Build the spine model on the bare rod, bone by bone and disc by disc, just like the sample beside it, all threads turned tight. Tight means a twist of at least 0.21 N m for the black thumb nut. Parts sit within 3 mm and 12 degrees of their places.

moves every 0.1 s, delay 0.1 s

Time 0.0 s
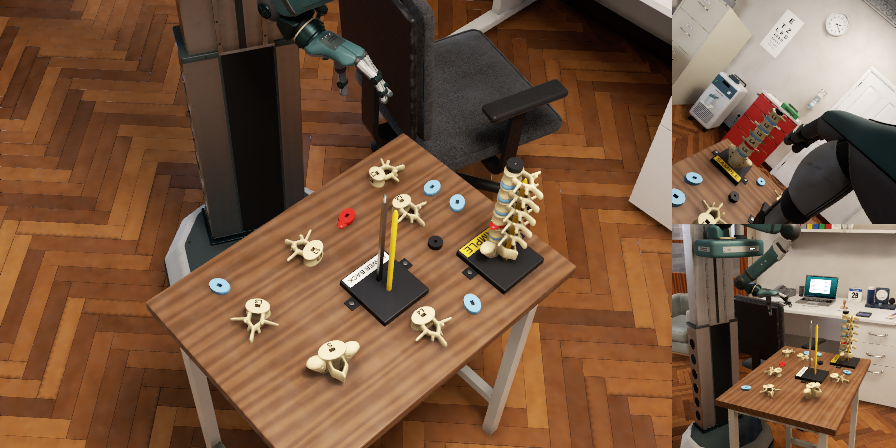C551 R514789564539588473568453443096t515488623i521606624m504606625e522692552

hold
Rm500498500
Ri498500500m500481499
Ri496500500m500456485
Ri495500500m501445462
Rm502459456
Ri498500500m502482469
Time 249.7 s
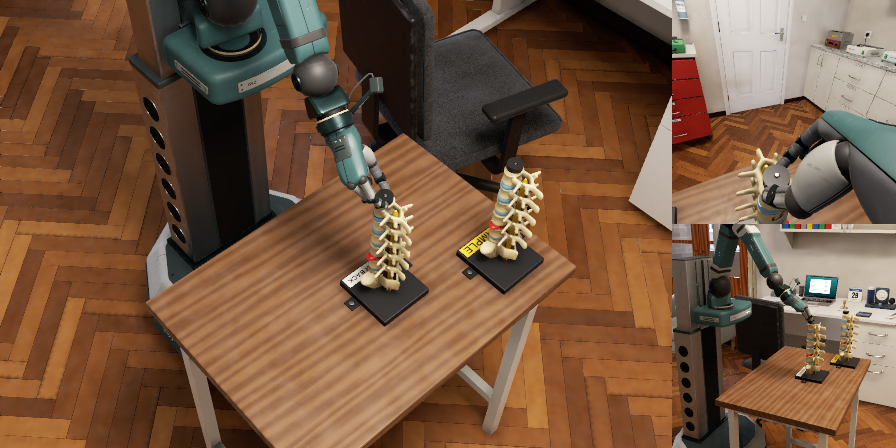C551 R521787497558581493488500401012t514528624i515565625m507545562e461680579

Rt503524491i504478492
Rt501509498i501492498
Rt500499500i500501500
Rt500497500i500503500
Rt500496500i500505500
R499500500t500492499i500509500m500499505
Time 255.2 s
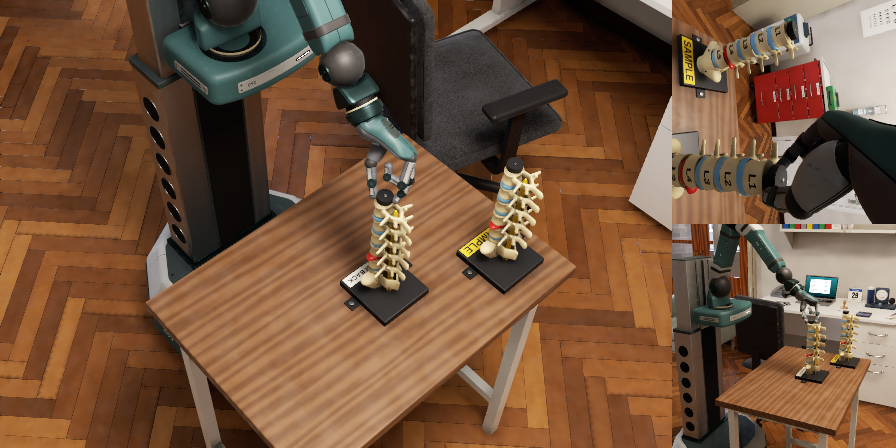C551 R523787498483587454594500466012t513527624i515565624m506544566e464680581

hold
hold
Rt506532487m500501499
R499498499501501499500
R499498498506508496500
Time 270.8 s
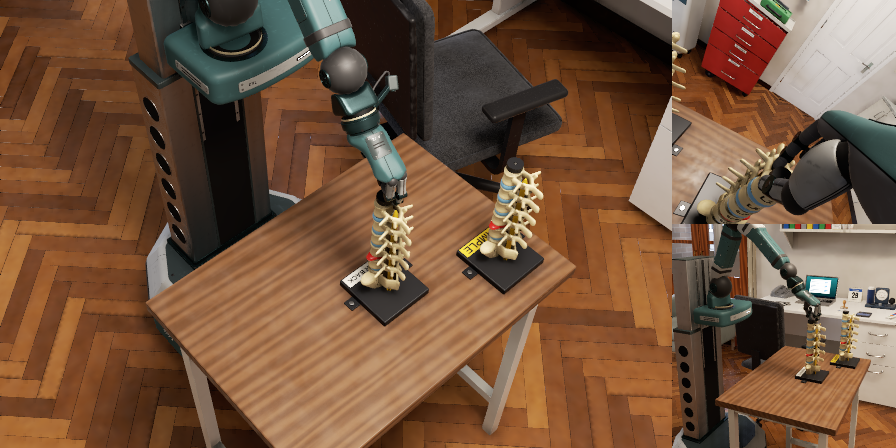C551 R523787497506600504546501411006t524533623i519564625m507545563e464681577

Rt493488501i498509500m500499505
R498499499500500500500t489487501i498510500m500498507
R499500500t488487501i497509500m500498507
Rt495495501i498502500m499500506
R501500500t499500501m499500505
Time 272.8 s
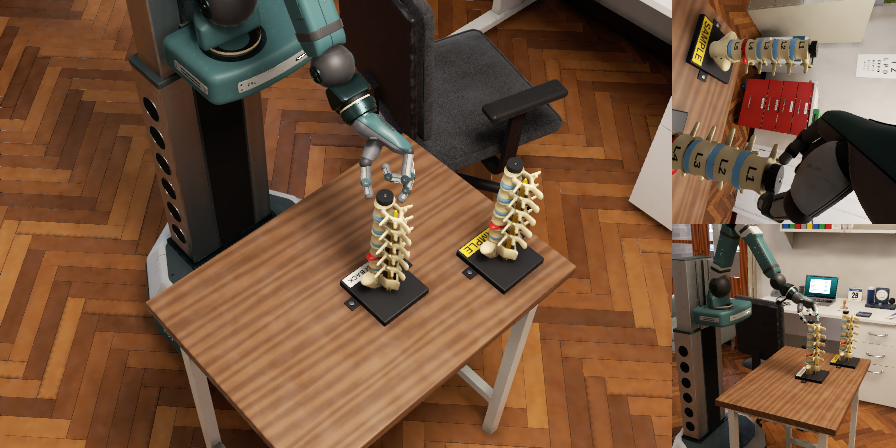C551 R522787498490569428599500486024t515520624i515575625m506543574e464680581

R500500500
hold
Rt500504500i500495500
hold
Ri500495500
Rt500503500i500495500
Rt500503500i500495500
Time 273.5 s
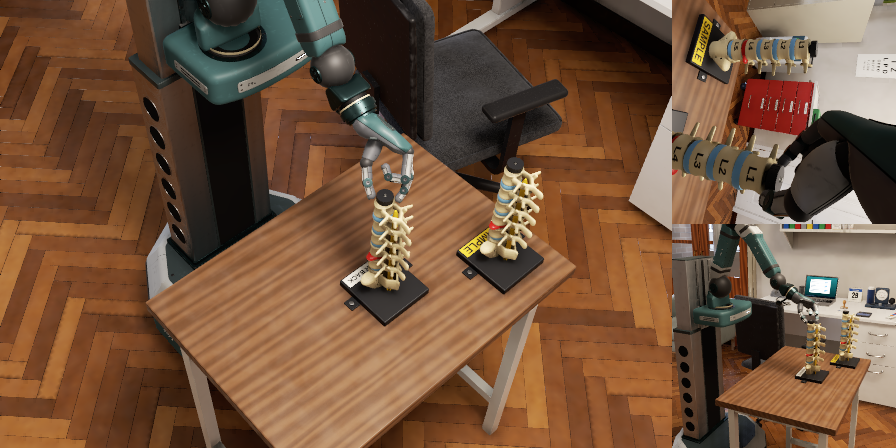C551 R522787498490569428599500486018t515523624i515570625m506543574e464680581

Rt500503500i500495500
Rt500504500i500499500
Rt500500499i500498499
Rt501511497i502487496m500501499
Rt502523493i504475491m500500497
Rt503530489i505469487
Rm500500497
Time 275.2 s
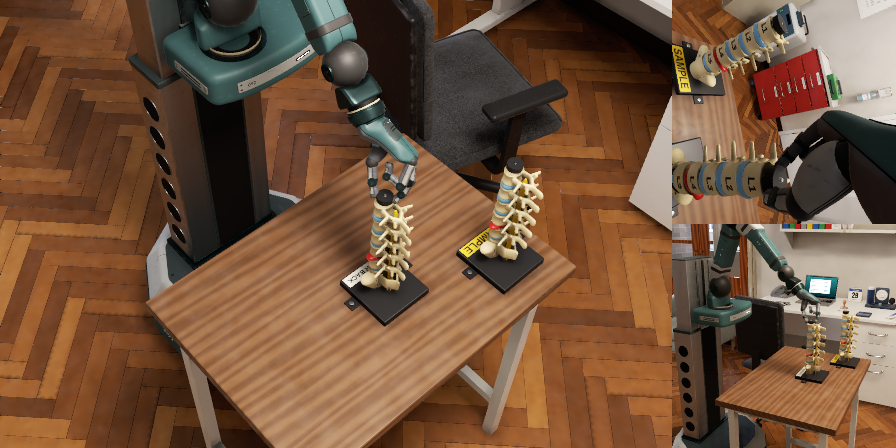C551 R523787498483590460592500460012t512527624i516564624m506544564e464680581

R498499499
R498499498503504498500
R498498497509511495500
R497498496513516493500t510532488i505474489m500501500
R497498495513519492500
R497498496510515494500
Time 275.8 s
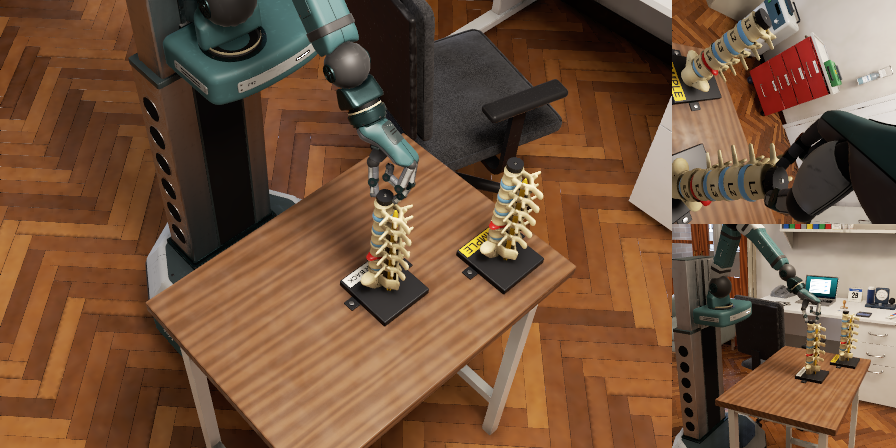C551 R523787498484595472586500449012t510526624i515563624m506545563e464681579

R496498497505508497500
Rt515533487i505475490
Rt509531488
hold
R496500496501503499500
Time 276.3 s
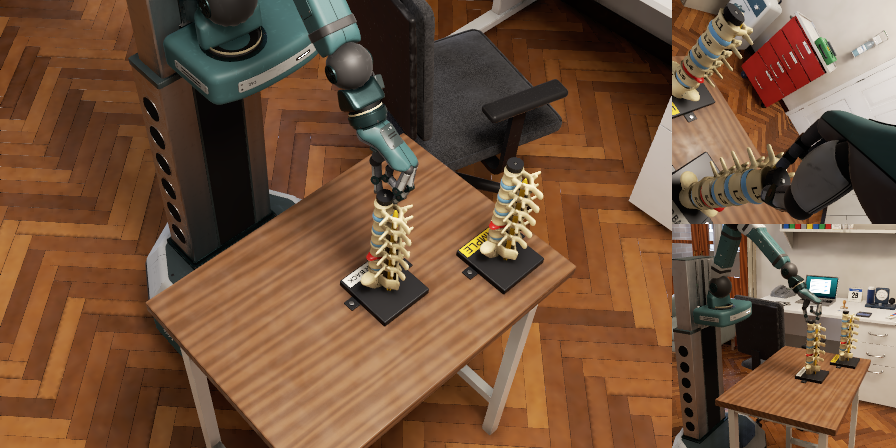C551 R523787498486598484578500438011t516528624i515563624m506545563e465681579

R496500496503507497500
R496499496504509496500
R496500495505510495500
R495500496504509496500
Rt500526489i503474489
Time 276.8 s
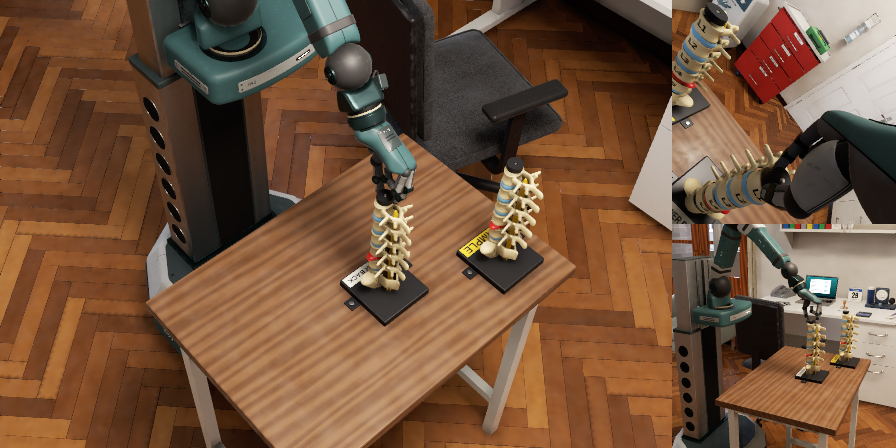C551 R524786498490599491571500429008t520531623i517562624m506545563e465681578

R495500496
hold
Ri500474488
Rt498513496i498486495
R496500497t499500500i501500500
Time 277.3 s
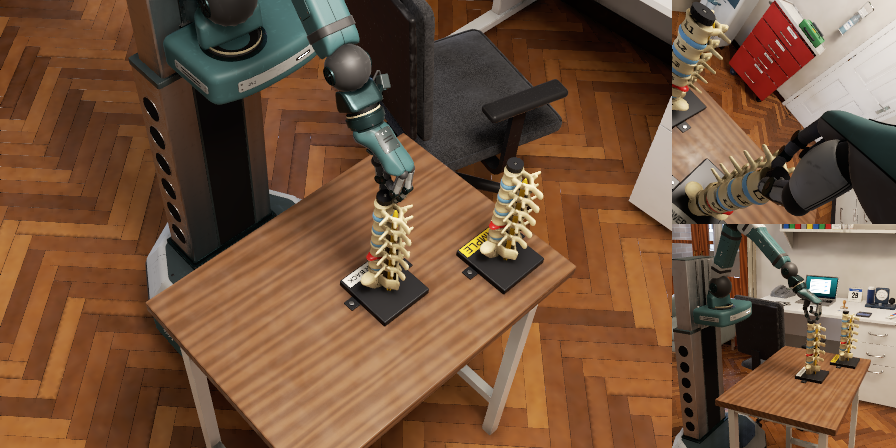C551 R523786498492599493568500427007t522532623i520562625m506545563e464681578

Rt501498500i502502500
Rt500497500i501504500
Rt497491500i500508500m500499503
Rt493490500i499510500m500499506
Rt491490500i495510500
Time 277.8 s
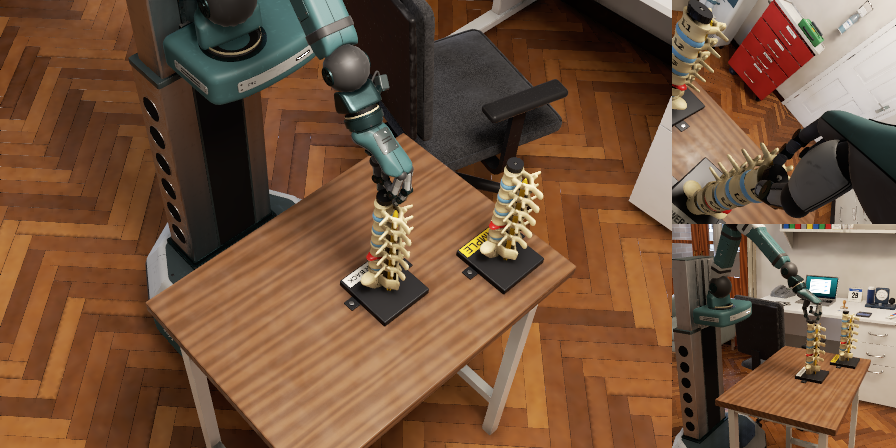C551 R522786497492599493568500426015t523526624i521568625m506545563e464681578

Rt495496500i496503500m500500506
R501500501499498501500t498500501i496499500m500500505
R501500501497494503500m500499505
R501501502492487506500
R500501503487479509500
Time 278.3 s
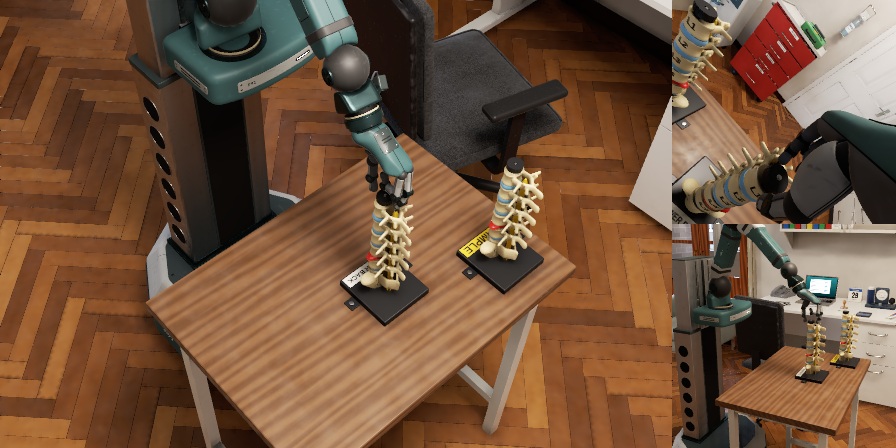C551 R522786497490599490571500429025t516519624i516574625m506544573e464681578

R500501504482475512500
R500501505477472512500
R501502506475473511500
R500503506474477510500
R499503504478483507500
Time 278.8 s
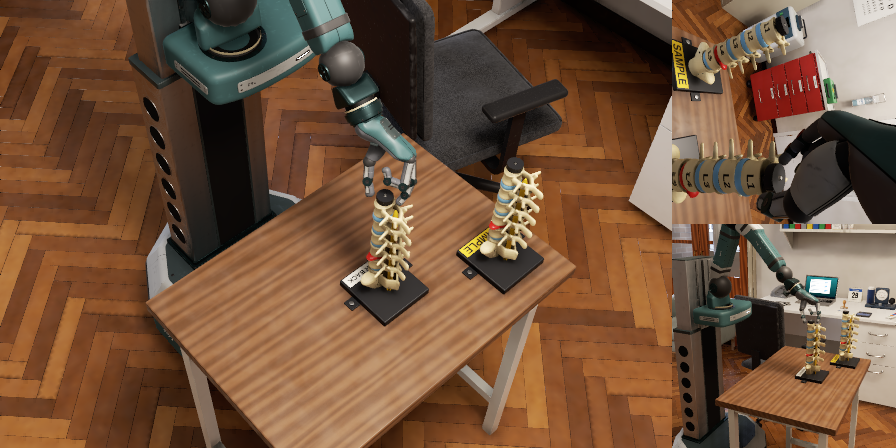C551 R523787498485583446596498471024t516520625i515574625m506543574e463680582

R499502502484489505500
R500501501490494503500
R500501501496497501500
hold
hold
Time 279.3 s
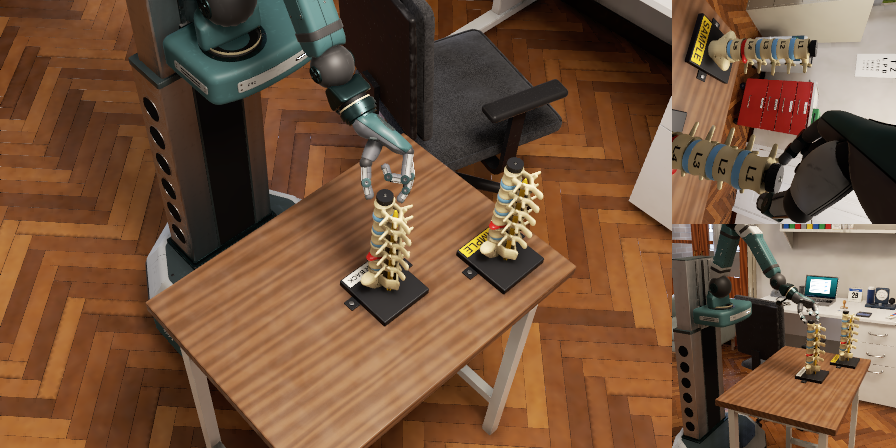C551 R522787498490569428599500486024t516520625i515574625m506543574e464680581

Rt500505500i500496500
hold
Rt500505500i500496500
Rt500505500i500496500
Rt500505500i500496500
Rt499502500i499496500
Rt499499499i499498500
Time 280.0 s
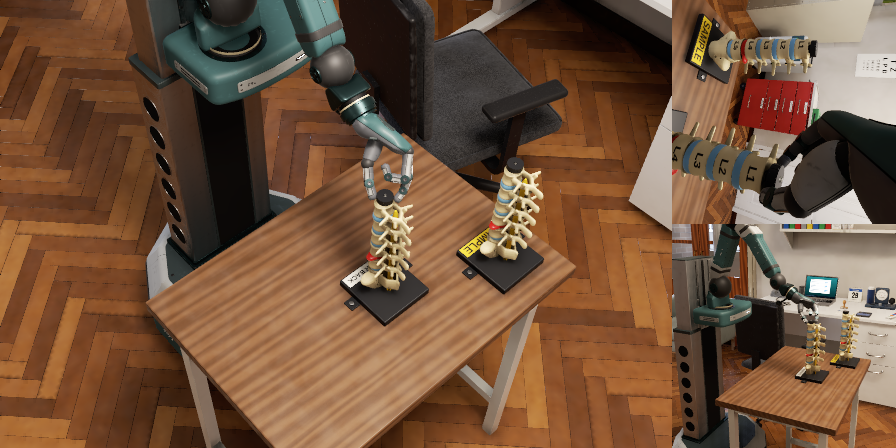C551 R522787498490569428599500486014t516526625i515568625m506543574e464680581

Rt500512496i501489497m500500499
Rt502525492i504478493m500500497
Rt503533488i505470488
R500500500501500500500i505471488m500500497
R501499500506503499500m500500497
R501499498511507498500m500500497
R501497497517511496500m500500497
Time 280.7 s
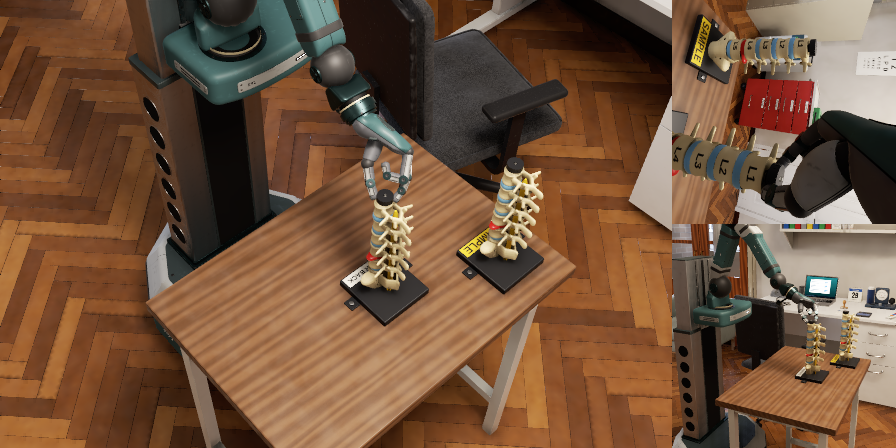C551 R522787498489571431599500484011t515528624i515566625m506543570e464680581

R501497496520515495500
R501497496518515495500m500500497
R500498497513512496500t506532487m500500497
R500498498507507497500
Ri505473489m500501498
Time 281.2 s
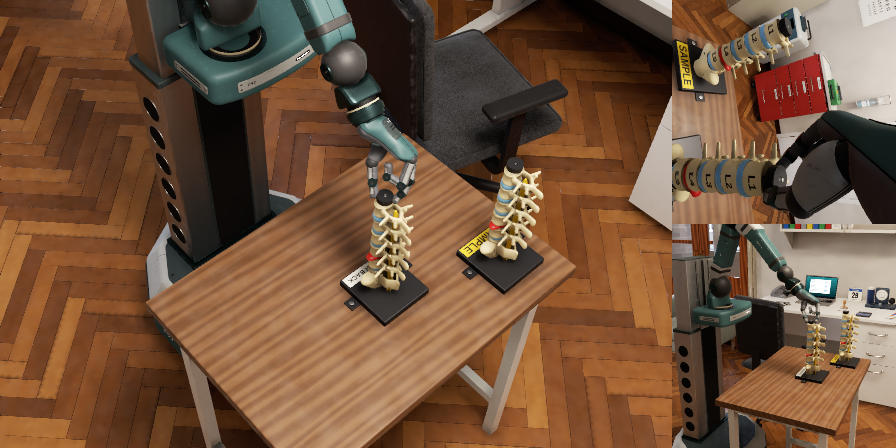C551 R523787498483589458593501462011t512528624i515565624m506543565e464680581

R499499499
hold
R498499498501501500500
R498498497506507497500t510533487i505474490m500501499
R498498496511514494500
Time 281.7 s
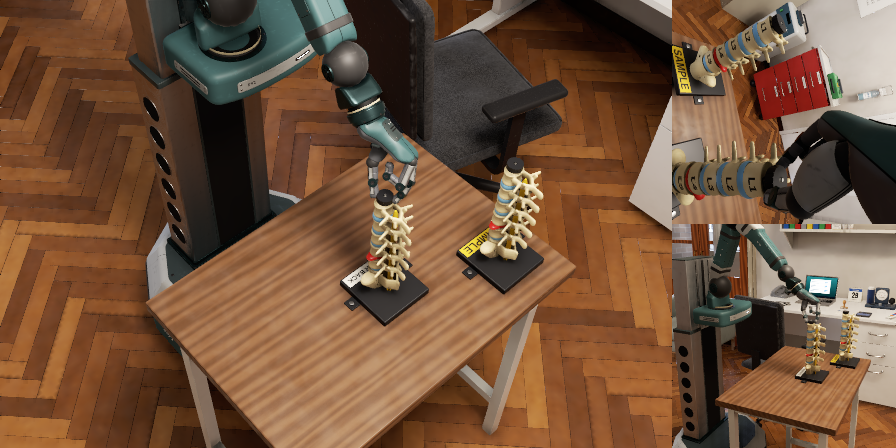C551 R523787498483591462591500459012t511527624i516564624m506544563e464681580

R498498496513518492500
R497498496512518492500
R497498496507512495500t513533487
Rt515533487i503475490
R497499498
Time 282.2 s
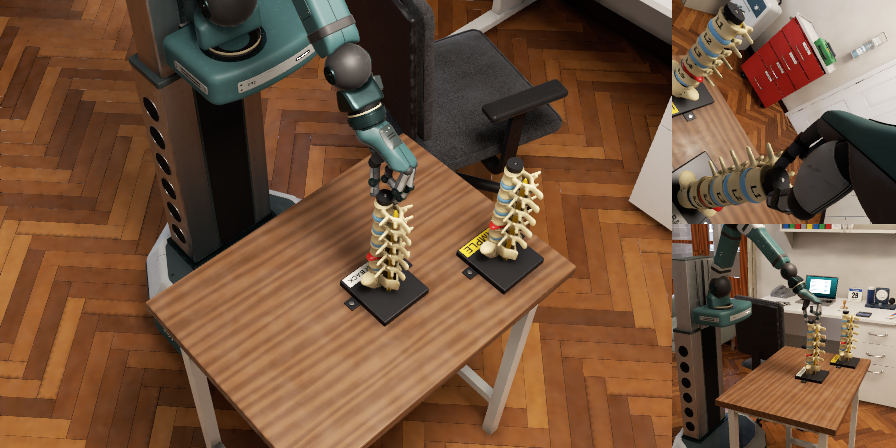C551 R523787497487598483578500438012t508527624i517563624m506545563e464681579

Rt517534486
Rt514527491i503482493
Rt504509498i500494498
Rt492498500i500501500
Rt492495500i499503500
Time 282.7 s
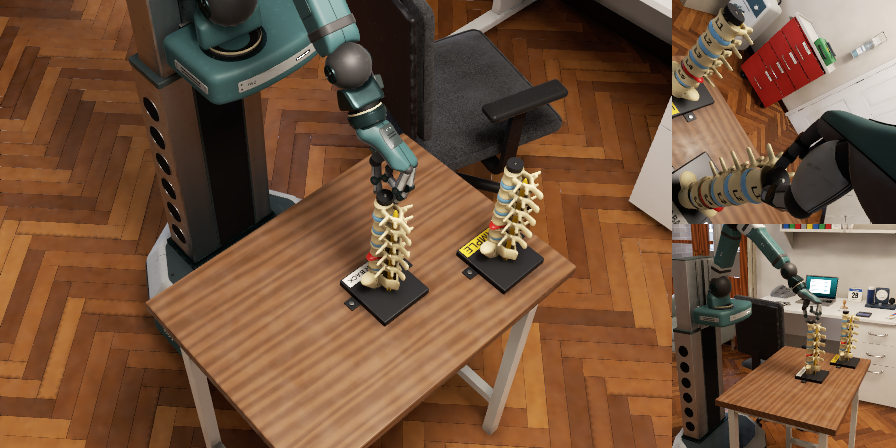C551 R523787498487598483578500438012t515527624i516565624m506545563e464681579

Rt494494499i500504500
Rt499484499i499516501m500499505
Rt504488500i500518501m500498507
Rt506493500i500510500m500499508
Rt504500501i500501500m500500506
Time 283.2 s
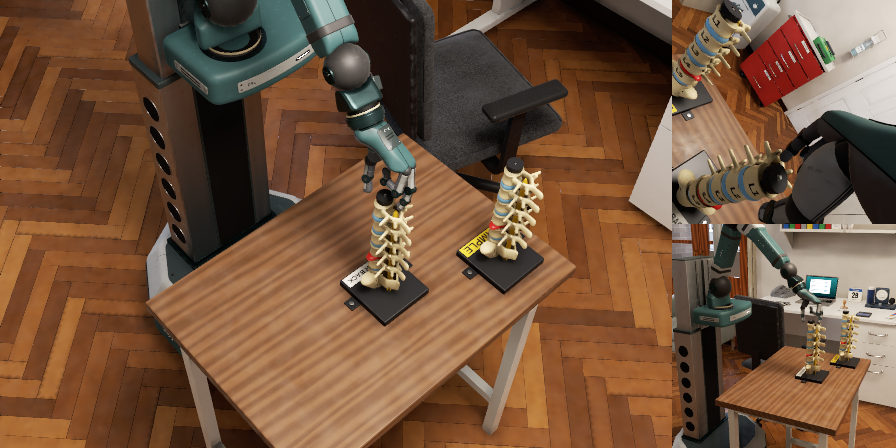C551 R522786497487598483578500437035t511512624i515582626m506543568e464681579

Rt503502500i500497500m500500505
R500499500
R500496500
R500492501
R497486504
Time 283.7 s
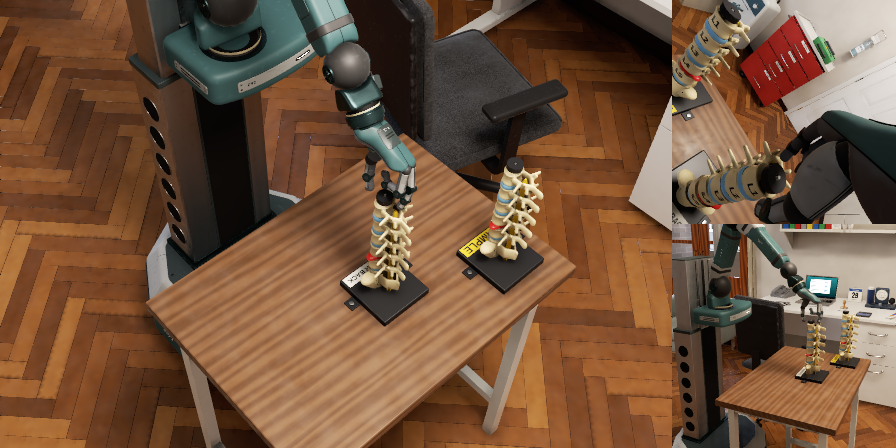C551 R522785497486598483578500437032t515514624i515580626m506543574e464681579

R494479508
R489474515
R485471521
R483471524
R484473524
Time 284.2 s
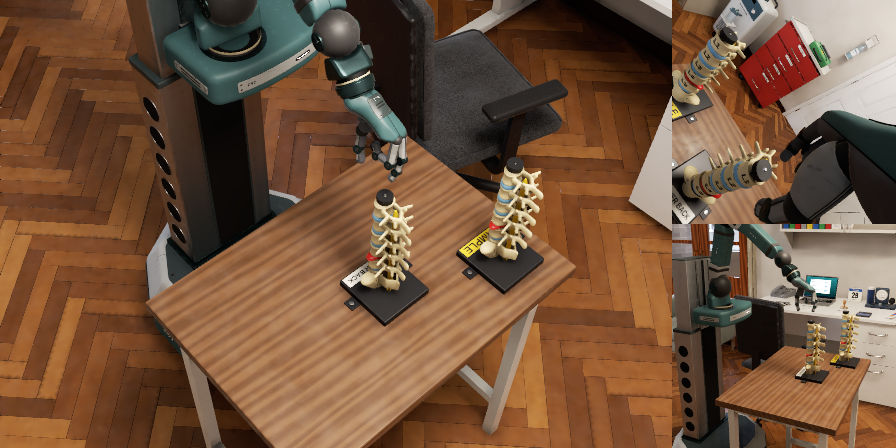C551 R517773504487598483578500437032t515514624i515580626m506543574e457678589

R488480518
R492487511
R496494505
hold
hold
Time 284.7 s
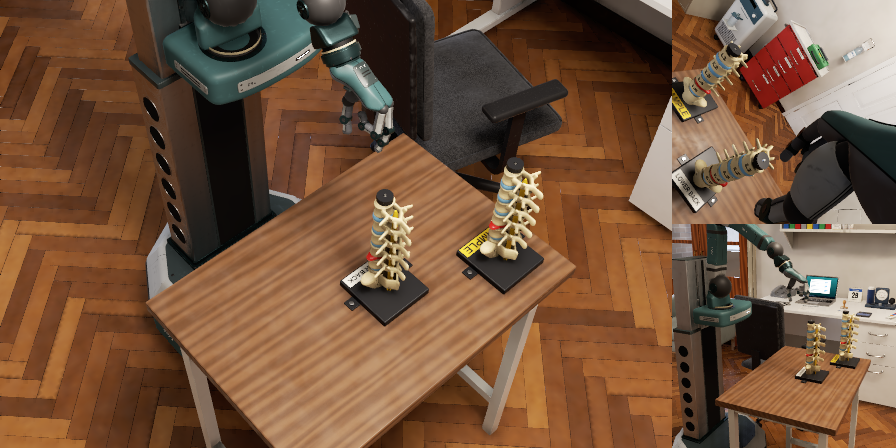C551 R512765511487598483578500437032t515514624i515580626m506543574e448676601

hold
hold
hold
hold
hold
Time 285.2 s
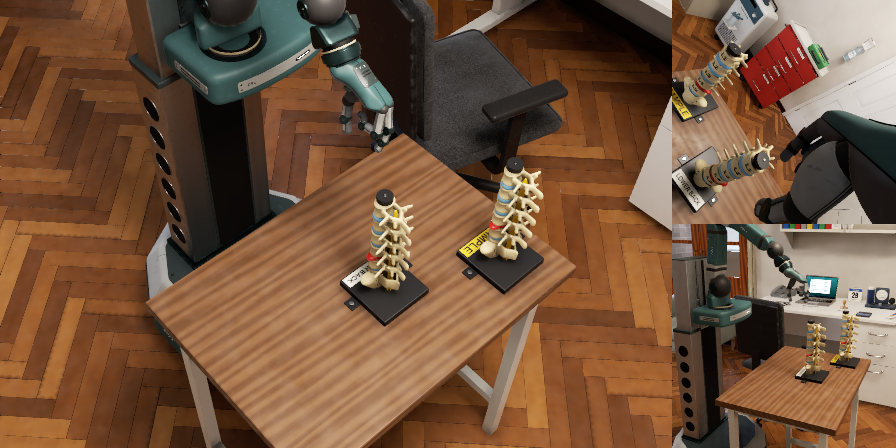C551 R512765511486598483578500437032t515514624i515580626m506543574e449676601

hold
hold
hold
hold
hold
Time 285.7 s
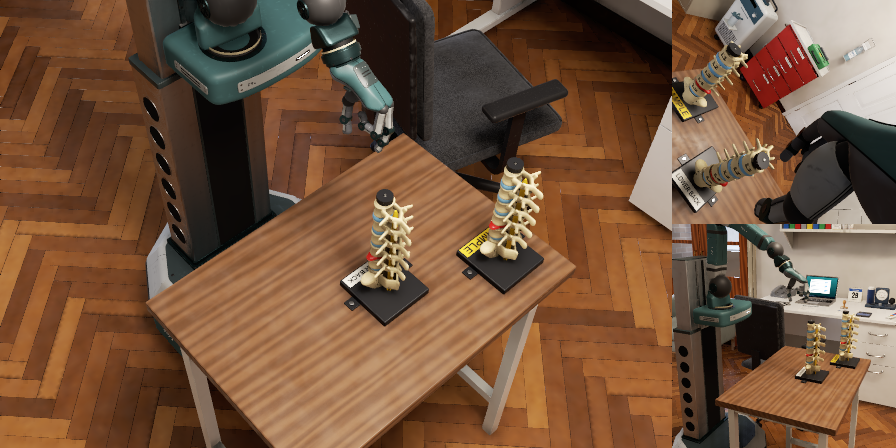C551 R512765511486598483578500437032t515514624i515580626m506543574e449676601

done
